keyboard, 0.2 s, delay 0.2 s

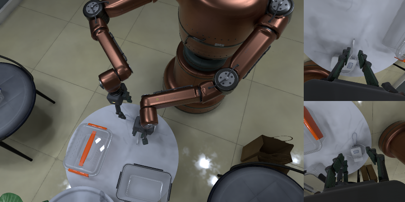R -120 1127 516, 19 98 -5, 28 -1 96, 86. L -54 1217 407, -20 98 5, -95 -21 22, 31. Camera 1293, 1 90 45, 100 -1 0

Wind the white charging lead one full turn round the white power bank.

L> d9 r24 s3 z39
